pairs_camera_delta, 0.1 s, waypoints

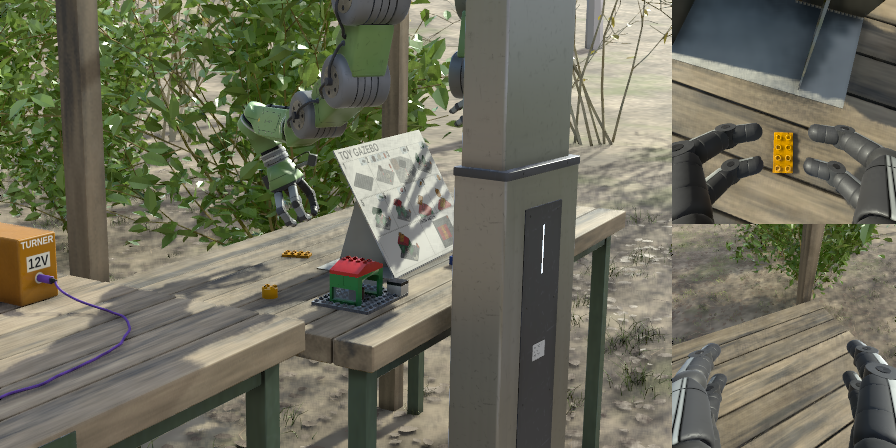R 370 -284 2731, -43 42 80, 84 -13 52, 126, tips 18 -74 147, 18 74 147, -18 74 147, -18 -74 147. L -69 -4 2411, 42 90 9, -25 21 -95, 41, tips 18 29 131, 18 -28 130, -18 -28 130, -18 28 130. Base. Camera 585, 0 -98 -21

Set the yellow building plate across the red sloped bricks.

R: position x=+0 y=+0 z=+0 rotation rx=+0.1 ry=+0.0 rz=+0.1 index index_x=+0 index_y=+0 index_z=+0 middle middle_x=+0 middle_y=+0 middle_z=+0 ring ring_x=+0 ring_y=+0 ring_z=+0 | L: position x=-1 y=+49 z=+11 rotation rx=+0.0 ry=-0.9 rz=-0.1 grip=-1 thumb thumb_x=+0 thumb_y=-3 thumb_z=+0 index index_x=+0 index_y=+0 index_z=+0 middle middle_x=+0 middle_y=+0 middle_z=+0 ring ring_x=+0 ring_y=+0 ring_z=+0 | base forward=+0 left=+0 turn_left=+0.0
